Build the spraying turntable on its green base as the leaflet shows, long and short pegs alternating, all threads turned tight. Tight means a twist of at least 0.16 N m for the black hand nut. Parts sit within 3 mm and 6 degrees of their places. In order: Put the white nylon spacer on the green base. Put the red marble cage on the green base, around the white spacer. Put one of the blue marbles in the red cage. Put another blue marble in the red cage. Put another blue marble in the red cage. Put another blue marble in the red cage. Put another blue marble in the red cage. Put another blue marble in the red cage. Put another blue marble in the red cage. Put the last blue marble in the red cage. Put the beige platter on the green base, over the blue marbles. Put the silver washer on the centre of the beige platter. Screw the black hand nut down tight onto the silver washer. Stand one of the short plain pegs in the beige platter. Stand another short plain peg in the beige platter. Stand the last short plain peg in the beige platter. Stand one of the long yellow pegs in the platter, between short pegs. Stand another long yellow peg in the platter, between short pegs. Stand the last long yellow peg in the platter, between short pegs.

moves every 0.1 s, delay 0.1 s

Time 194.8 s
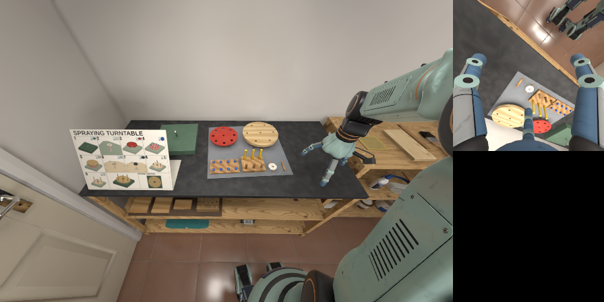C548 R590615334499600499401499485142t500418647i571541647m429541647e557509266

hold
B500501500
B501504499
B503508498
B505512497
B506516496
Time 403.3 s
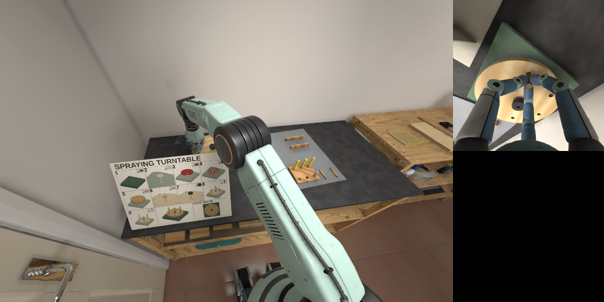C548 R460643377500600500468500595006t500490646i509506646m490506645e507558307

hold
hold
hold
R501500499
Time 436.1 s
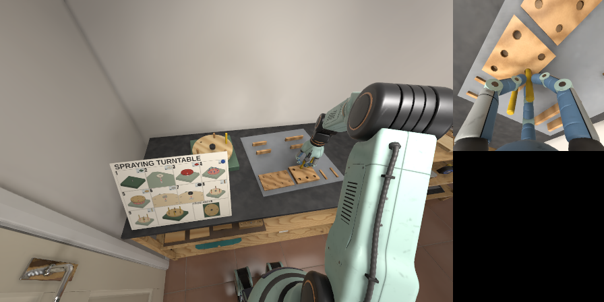C548 R597654366500600500462500593011t500488647i512507646m488507647e571536302

Rt500505496i493495495m508495495
Rt500511493i485491490m515491490
Rt500516491i480489487m520488486
Ri481490488m519489487
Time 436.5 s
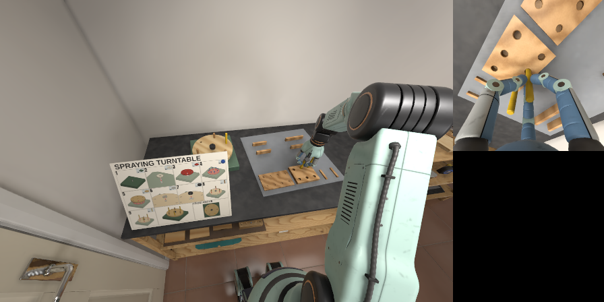C548 R597654366500600500462500593007t500489646i511506646m490506646e571536302

hold
Rt500514492
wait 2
R500493500
R500485500
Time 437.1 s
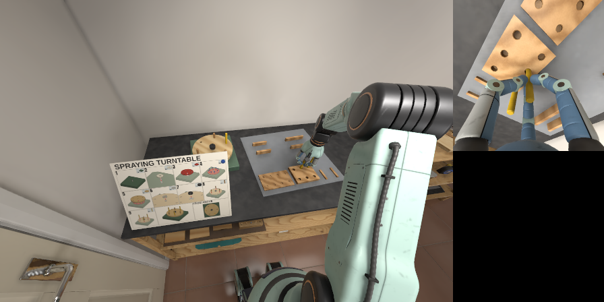C548 R597654366500600500462500593006t500490646i510506646m490506646e571536302

R499471500
R497460500
R489452502
R479453504
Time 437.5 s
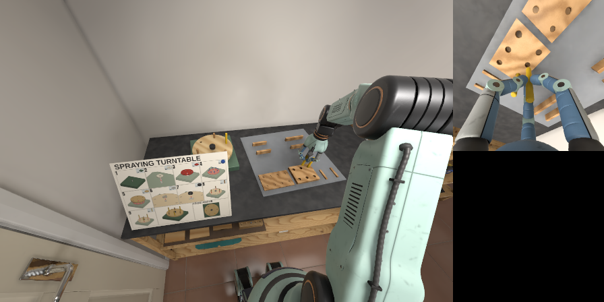C548 R597642366500600500462500593006t500490646i510506646m490506646e569531298

R467463508
R457474511
R451486512
R447494512
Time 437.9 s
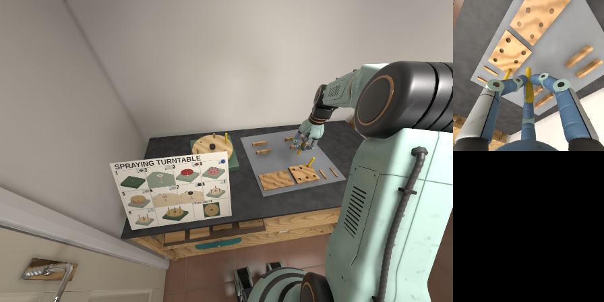C548 R583625369500600500462500593006t500490646i510506646m490506646e561525293

R446498513
R446500512
R445501510
R445500507
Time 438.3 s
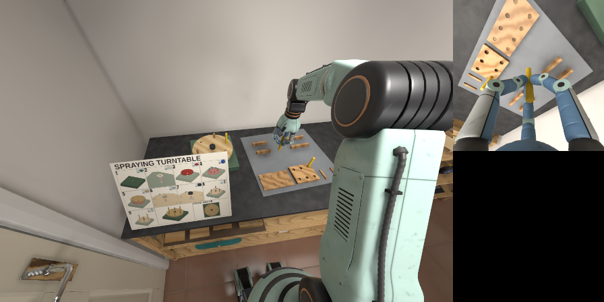C548 R559623374501600500462501592006t500490646i510506646m490506646e553525294

R445500505
R446500503
R444500501
R445500498
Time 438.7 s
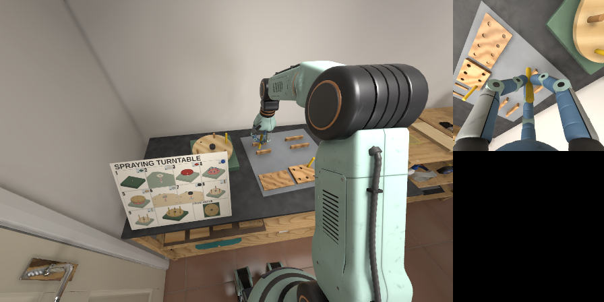C548 R535623376501600500462501592006t500490646i510506646m490506646e543527296

R444500496
R445500494
R445500492500500502500
R445500491
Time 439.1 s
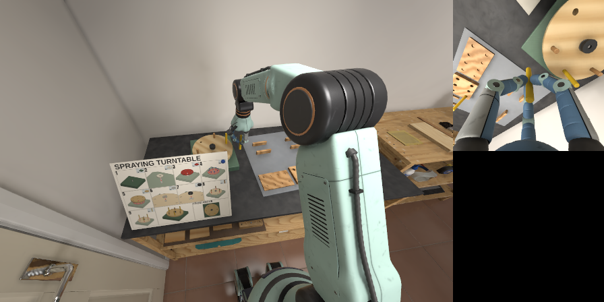C548 R511623374501600500462501592006t500490646i510506646m490506646e534529296

R446500491
R447501491
R453508492
R462515493
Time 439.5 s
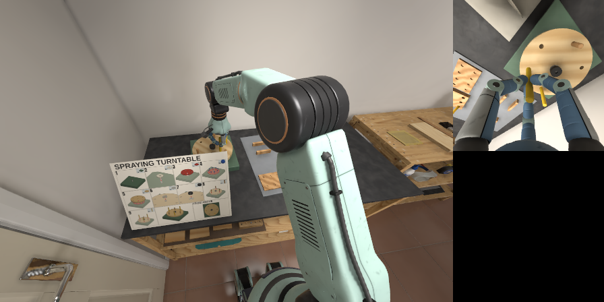C548 R487623370500600500462500593006t500490646i510506646m490506646e524532296

R478517496
R492515499
R499509500
hold
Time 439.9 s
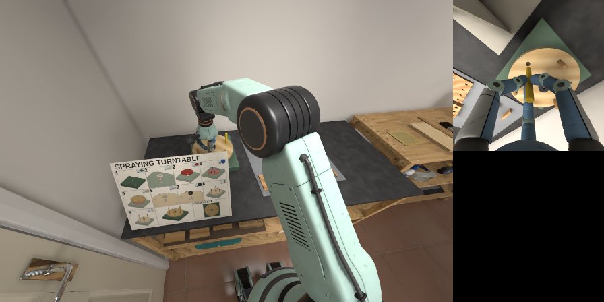C548 R476630368500600499462501592006t500490646i510506646m490506646e518536298

hold
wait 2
Rm520490487
hold
hold
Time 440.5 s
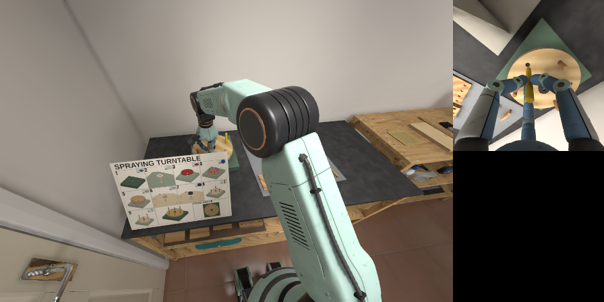C548 R476631368500600500462500592006t500490646i510506646m490506646e518536298

R501504500
R501508500
R501511500
R501513500
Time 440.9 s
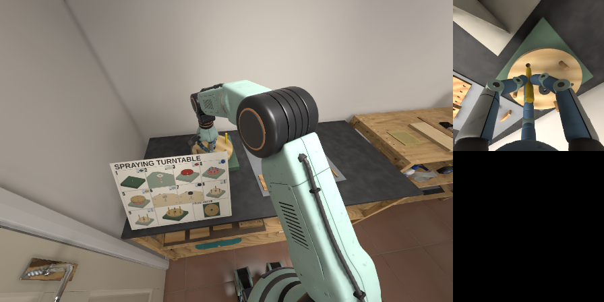C548 R477632368500600500462500592006t500490646i510506646m490506646e518537299

R501512500
R501510500
R500508500
R500506500
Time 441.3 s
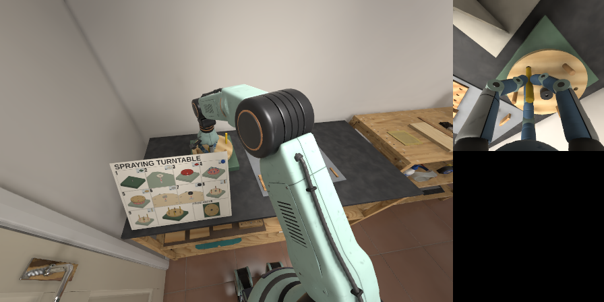C548 R477637368500600500462500592006t500490646i510506646m490506646e518538300

hold
hold
hold
R500502500
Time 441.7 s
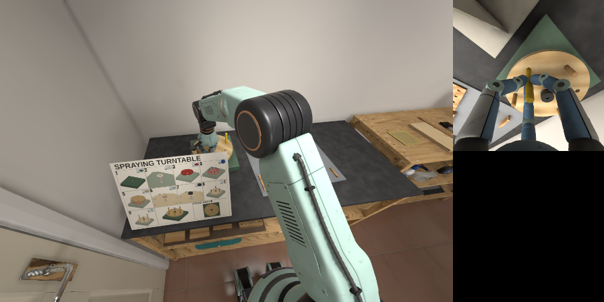C548 R477639368500600500462500592006t500490646i510506646m490506646e518539300

R500505500
R500506500
R500505500
R500503500
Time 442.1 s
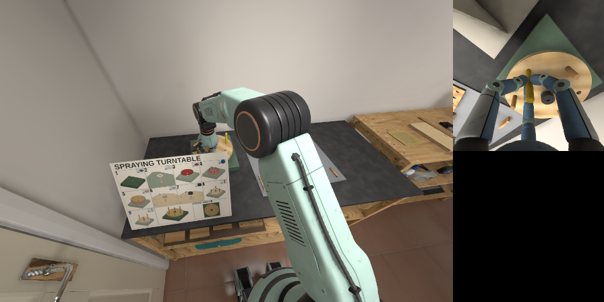C548 R477641368500600500462500592006t500490646i510506646m490506646e517539300

hold
hold
R501501500
R503501500
R505501500
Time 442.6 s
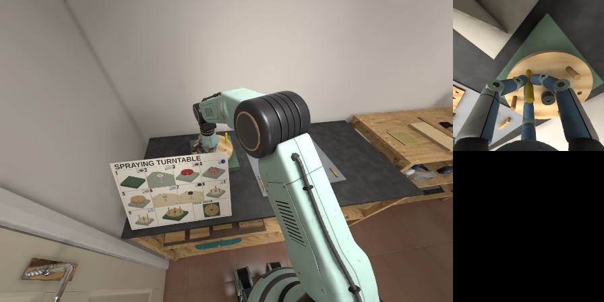C548 R477641368500600500462500592006t500490646i510506646m490506646e517540301

R507501500
R510501501
R512501502
R513501503
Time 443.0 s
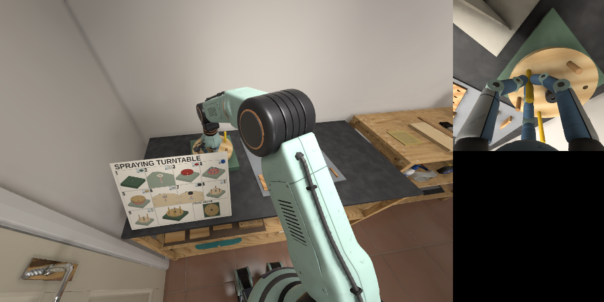C548 R481641368500600500462500593006t500490646i510506646m491506646e519539301

R513500504t500513493i481491488
R513500505
R513501505
R512501506
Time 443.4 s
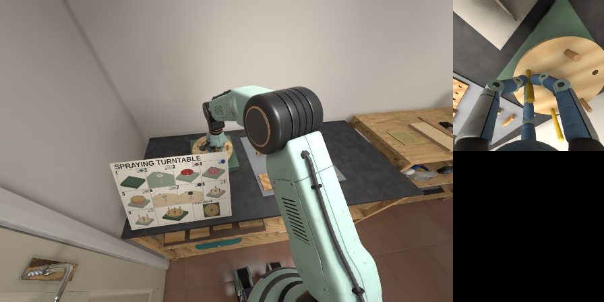C548 R486641370499600500462500592006t500490646i510506646m490506646e522538301

R511500506
R508500506
R506501505
R505501504
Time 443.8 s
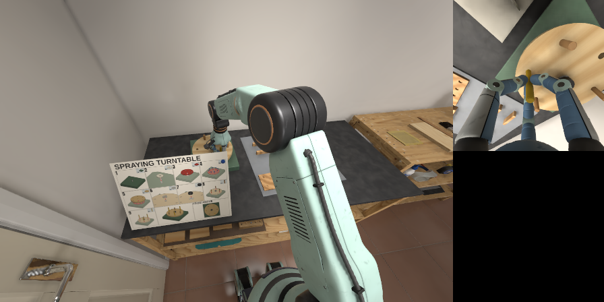C548 R491641372499600500462500592006t500490646i510506646m490506646e523538302

R503500503
hold
Rt500510494i485493491m515492490
Rt500503498i495498497m505497497
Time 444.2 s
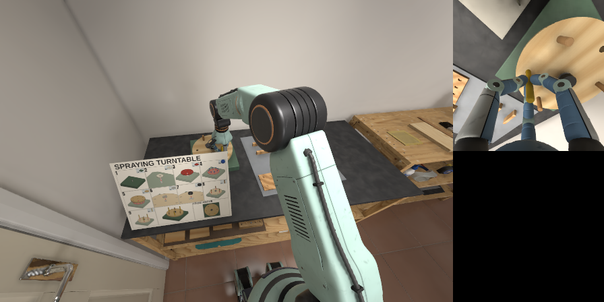C548 R492641373500600500462500593006t500490646i510506646m490506646e524538303

Rt500499500i501500500m499501500
Rt500497500i503502500m498502500
Rt500495500i504502500m496502500
Rt500493500i505503500m495503500
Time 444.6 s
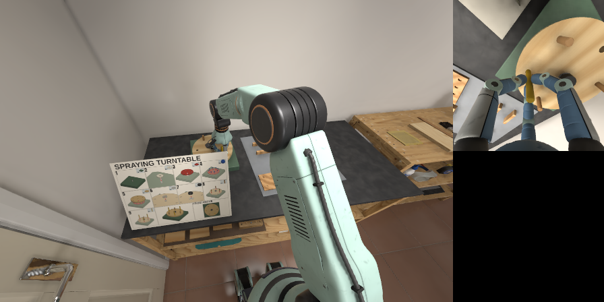C548 R492641373500600500462500593011t500488646i513507646m488507646e524538303

hold
Rt500497501i502501501
hold
hold
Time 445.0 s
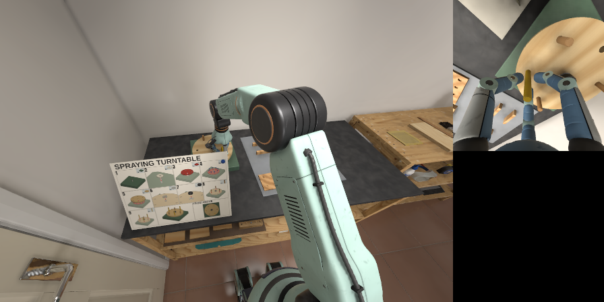C548 R492641373500600500462500593022t500481646i517510646m484510646e524538303

hold
hold
hold
hold
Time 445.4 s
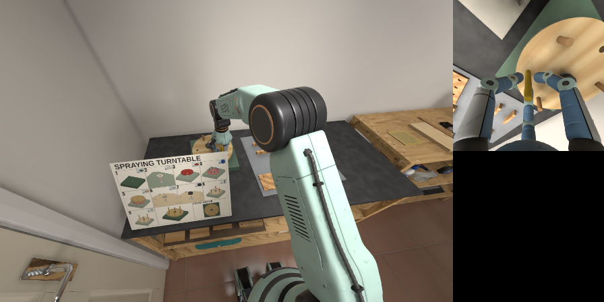C548 R492641373500600500462500593022t500481647i517510647m484510646e524538303

hold
R500494500
R500486500
R500474499
R503465499t500501500i499499500
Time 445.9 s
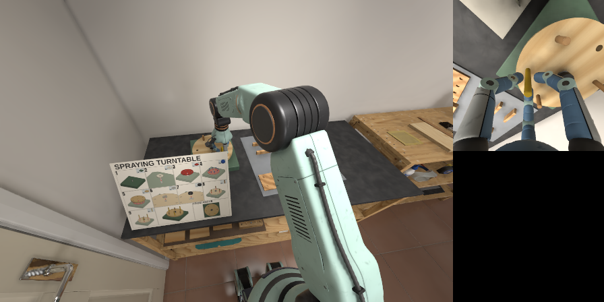C548 R492638373499600500462500593022t500481647i517510647m484510646e524537302

R516467499m501499500
R531476498
R543487497500500499500
R550496497
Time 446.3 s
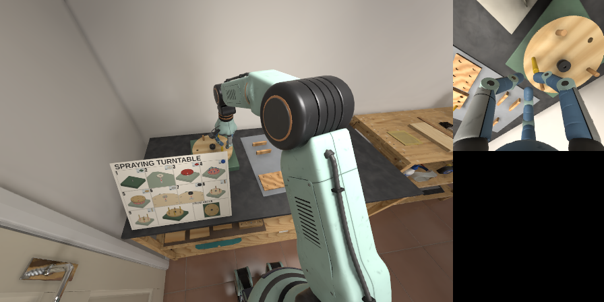C548 R498625373499600500462500592020t500482647i516509647m484509646e529531297

R551500497
R552500497
R552500497
R552500496
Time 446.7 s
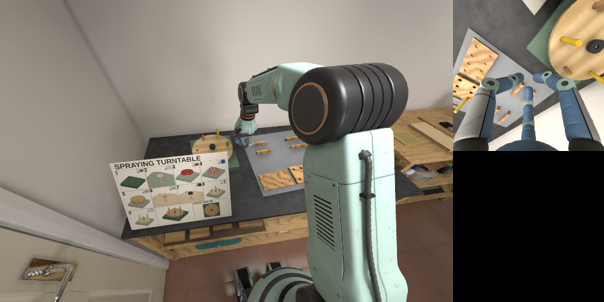C548 R521624372500600500462500592020t500482647i516509647m485509646e539526294

R551500496
R552499497
R552500497
R552500497
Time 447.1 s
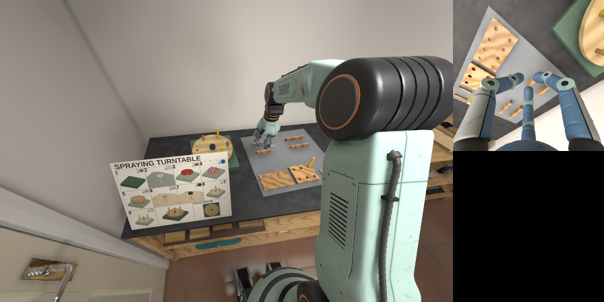C548 R544624370499600500462500592020t500482647i516509647m485509646e547523292

R552500497501500499500
R551500497
R552499496
R552499497
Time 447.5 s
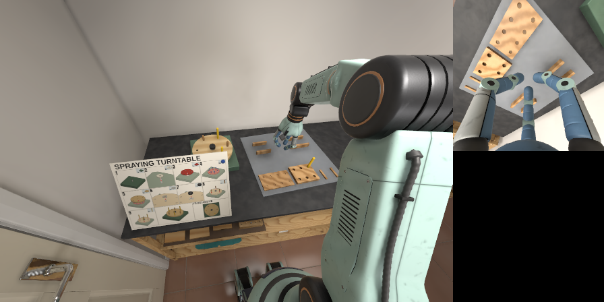C548 R567624369499600501462499592020t500482647i516509647m485509646e555523291

R552500497
R551501497
R551502497500500498500
R549504497
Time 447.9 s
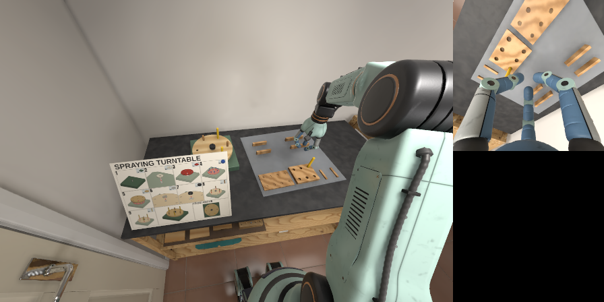C548 R589624368499600501462499592020t500482647i516509647m485509646e564525292

R538514497
R527523498
R513522500
R504516500
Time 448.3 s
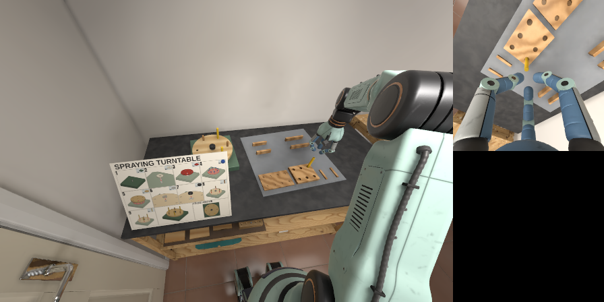C548 R607630367500600501462499592020t500482647i516509647m485509646e572529295

R500508500
hold
hold
hold
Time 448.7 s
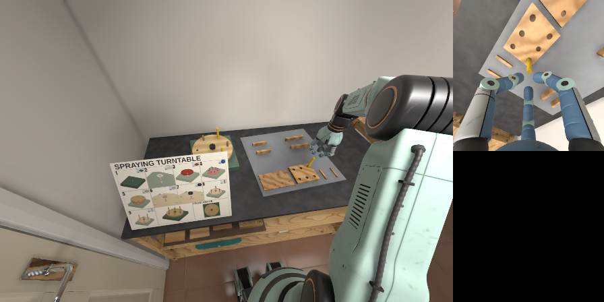C548 R608634367501600501462499592020t500482647i516509647m485509646e573531297

hold
R500506500
R500514501
R500524502500500501500
R499531502
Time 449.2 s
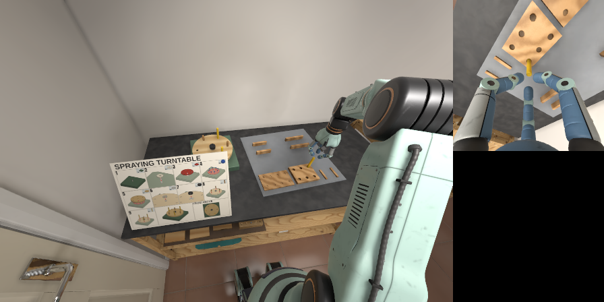C548 R608638367501600501462499592020t500482647i516509647m485509646e573532298

R499531501
R500527500
R500520500
R500514500
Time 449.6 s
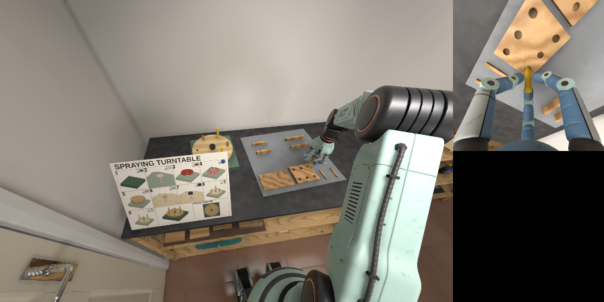C548 R608651367500600501462499592020t500482647i516509647m485509646e575537302

R500507500
hold
hold
Rt500505500i495498500m504498500
hold
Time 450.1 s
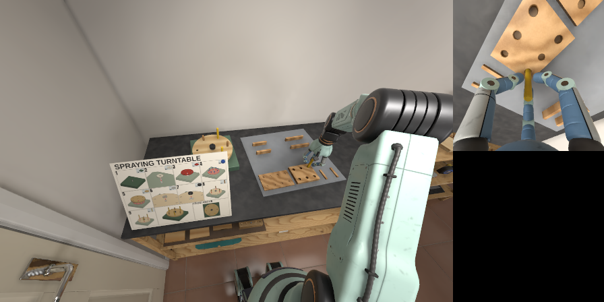C548 R607654368500600501462499592020t500482647i516509647m485509646e576539303

Rt500505500i495498500m504498500
Rt500505500i495497500m504498500
Rt500505500i495497500m504498500
Rt500503498i496497497m504498498
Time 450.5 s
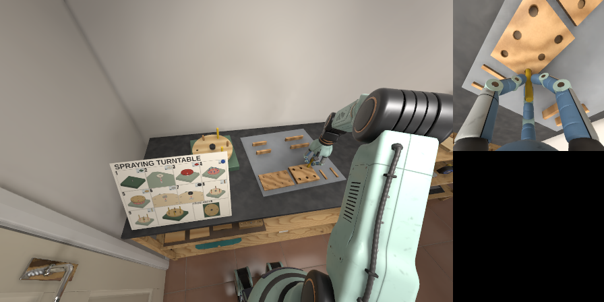C548 R608654368500600501462499592010t500488647i511507647m488507647e576539303

Rt500509495i488493492m511493493
Rt500514491i481489486m518489487
Rt500516491i480489486m519489487
Rt500515491
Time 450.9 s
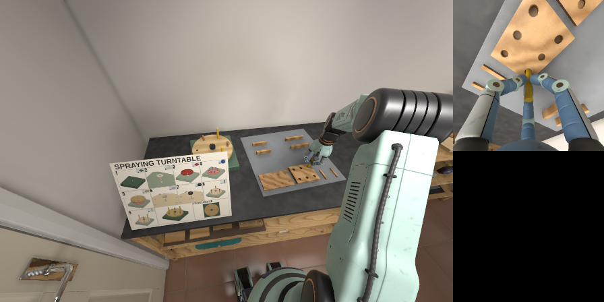C548 R607654368500600501462499592007t500489646i509506646m489506646e576539303

Ri481489487
hold
hold
R500493500
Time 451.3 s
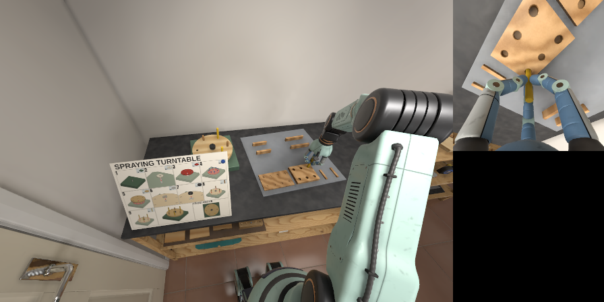C548 R607654368500600501462499592006t500490646i509506646m490506646e576539303

R499484500
R498471500
R495460501
R485455504
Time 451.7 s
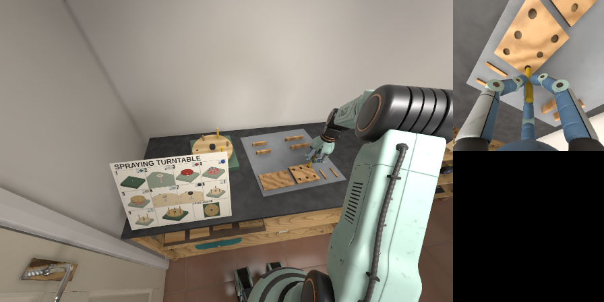C548 R607647368500600501462499592006t500490646i509506646m490506646e575536301

R473457508
R462469511
R452481514
R448492516
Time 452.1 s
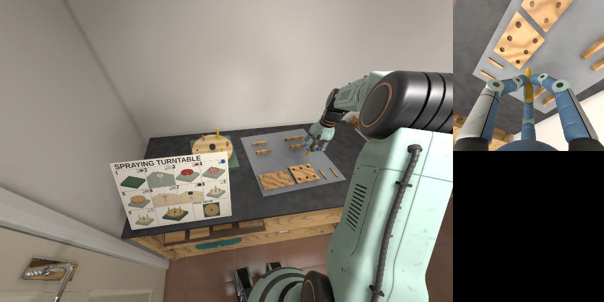C548 R596629371500600502462499592006t500490646i509506646m490506646e568529296

R447498516
R447500516
R447500515
R446500514
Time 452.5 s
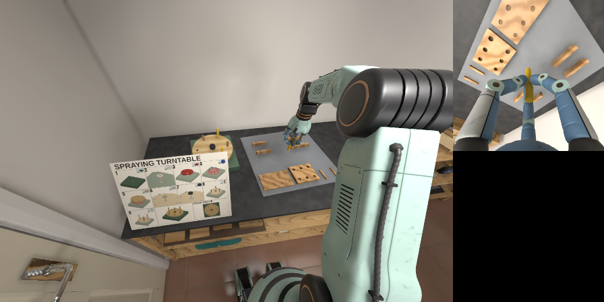C548 R573627377501600501462499592006t500490646i509506646m490506646e558529298

R446500514
R447500512
R446500510
R446500509
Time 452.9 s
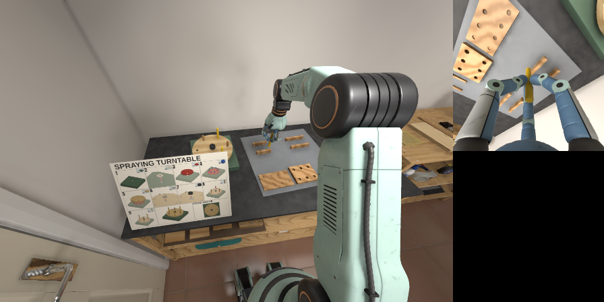C548 R549627383501600501462500592006t500490646i509506646m490506646e549531301

R445500508
R445500506
R445500505
R444500503
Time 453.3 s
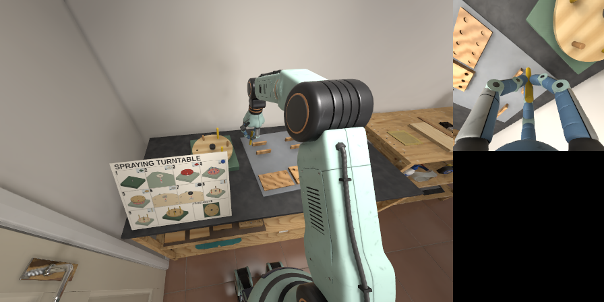C548 R525627386501600501462500592006t500490646i509506646m490506646e539536304

R444500502
R445500500
R446500499t500514492i481490487m519490487
R445500499
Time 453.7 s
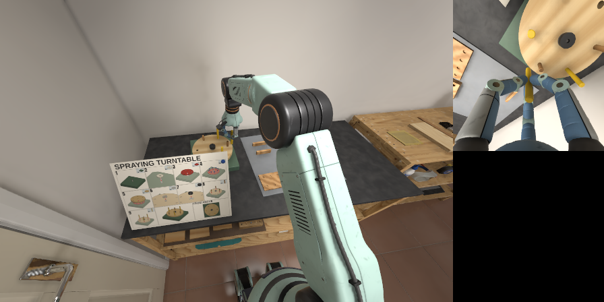C548 R501627387501600501462500592006t500490646i509506646m490506646e528542306

R445500498
R444500498500501501500
R446501498
R448502498
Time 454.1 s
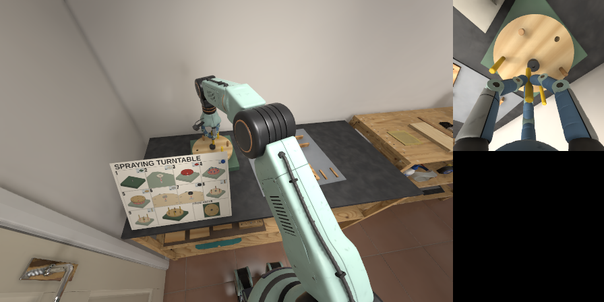C548 R476627386501600501462500593006t500490646i509506646m490506646e516551309

R455503499
R471508499
R487512500
R497508501
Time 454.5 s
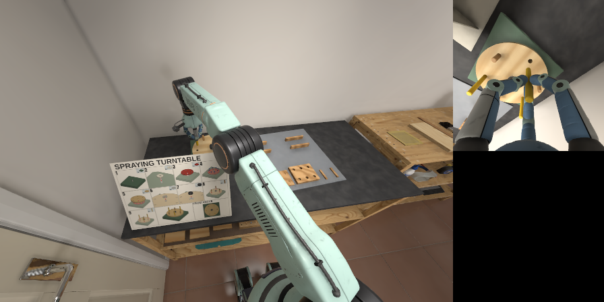C548 R458629385501600501463500593006t500490646i509506646m490506646e505568311

hold
hold
hold
hold
hold
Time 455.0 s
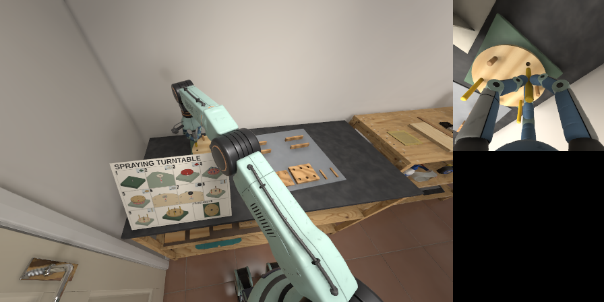C548 R457631385501600501463499593006t500490646i509506646m490506646e504570311

hold
R500506499
R499512498
R499513499
R499513499
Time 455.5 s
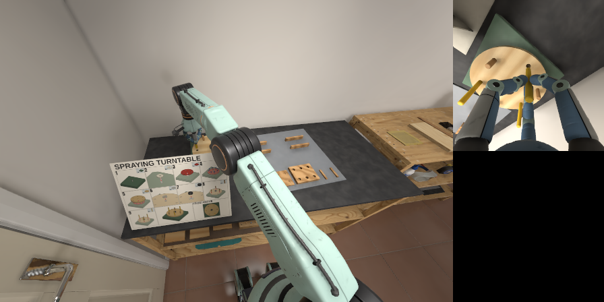C548 R457634385501600501463499593006t500490646i509506646m490506646e504569311

R500512500
R500508500
R500505500
hold
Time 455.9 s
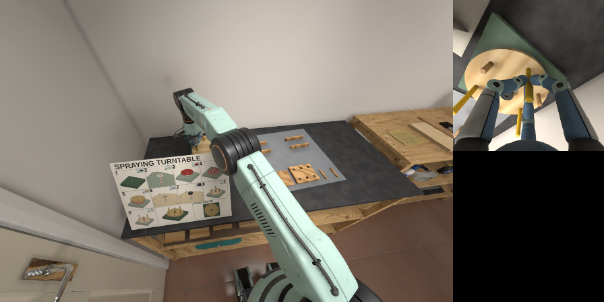C548 R457638384501600501463500593006t500490646i509506646m490506646e504569311

hold
hold
Rm520491487
R500501500
